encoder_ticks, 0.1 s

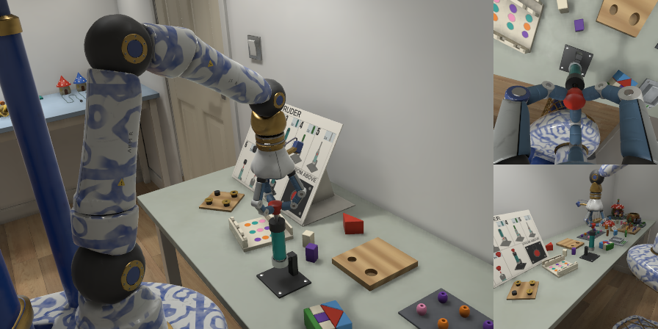R joints -54 12 -15 112 4 56 114, 356 257 992, 0 0 -100, 24 -97 0, 23, tips 0 -22 131, 16 9 131, -16 9 131. Torso joints 510. Base. Camera 271 -634 1494, 3 92 -40, 99 -8 -9
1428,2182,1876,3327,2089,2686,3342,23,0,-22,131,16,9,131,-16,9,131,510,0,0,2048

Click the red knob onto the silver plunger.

1430,2190,1877,3334,2092,2672,3340,8,0,-2,118,-8,-8,109,8,-5,109,510,0,0,2048
